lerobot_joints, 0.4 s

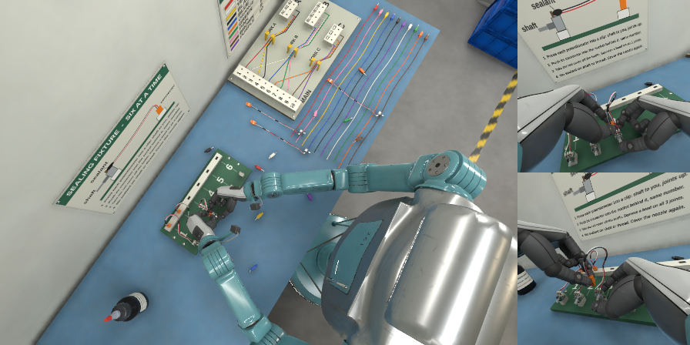R joints 26 1 -36 77 26 -28 55, 537 88 46, 9 85 -52, 99 -12 -2, 9, tips 15 30 124, 15 63 125, 7 45 63. L joints 30 19 -28 100 24 -67 42, 548 106 88, 5 -41 -91, -100 -4 -4, 0, tips 17 -36 124, 18 -53 126, 7 -45 63. Torso joints 330. Base. Camera 369 89 1139, 10 -17 -98, -87 -49 0
{"right_j1.pos": 25.9, "right_j2.pos": 0.9, "right_j3.pos": -36.2, "right_j4.pos": 76.8, "right_j5.pos": 26.5, "right_j6.pos": -28.4, "right_j7.pos": 55.1, "right_grip.pos": 9, "right_thumb_x.pos": 14.8, "right_thumb_y.pos": 30.1, "right_thumb_z.pos": 124.4, "right_index_x.pos": 15.3, "right_index_y.pos": 63.2, "right_index_z.pos": 124.9, "right_middle_x.pos": 6.9, "right_middle_y.pos": 44.8, "right_middle_z.pos": 63.2, "left_j1.pos": 30.3, "left_j2.pos": 18.8, "left_j3.pos": -27.8, "left_j4.pos": 100.4, "left_j5.pos": 23.7, "left_j6.pos": -67.4, "left_j7.pos": 42.3, "left_grip.pos": 0, "left_thumb_x.pos": 17.3, "left_thumb_y.pos": -35.5, "left_thumb_z.pos": 124.0, "left_index_x.pos": 18.5, "left_index_y.pos": -52.9, "left_index_z.pos": 125.7, "left_middle_x.pos": 6.6, "left_middle_y.pos": -44.8, "left_middle_z.pos": 62.9, "t1.pos": 330.4, "forward.pos": 0.0, "left.pos": 0.0, "turn_left.pos": 0.0}

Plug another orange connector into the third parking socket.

{"right_j1.pos": 25.4, "right_j2.pos": 1.0, "right_j3.pos": -36.2, "right_j4.pos": 77.0, "right_j5.pos": 26.3, "right_j6.pos": -28.2, "right_j7.pos": 55.0, "right_grip.pos": 0, "right_thumb_x.pos": 15.5, "right_thumb_y.pos": 35.9, "right_thumb_z.pos": 123.1, "right_index_x.pos": 15.7, "right_index_y.pos": 57.9, "right_index_z.pos": 124.0, "right_middle_x.pos": 6.8, "right_middle_y.pos": 44.8, "right_middle_z.pos": 62.6, "left_j1.pos": 29.6, "left_j2.pos": 17.9, "left_j3.pos": -28.6, "left_j4.pos": 100.0, "left_j5.pos": 22.2, "left_j6.pos": -66.6, "left_j7.pos": 42.8, "left_grip.pos": 0, "left_thumb_x.pos": 20.3, "left_thumb_y.pos": -50.6, "left_thumb_z.pos": 118.9, "left_index_x.pos": 19.3, "left_index_y.pos": -38.2, "left_index_z.pos": 119.6, "left_middle_x.pos": 6.6, "left_middle_y.pos": -44.3, "left_middle_z.pos": 63.2, "t1.pos": 330.4, "forward.pos": 0.0, "left.pos": 0.0, "turn_left.pos": 0.0}
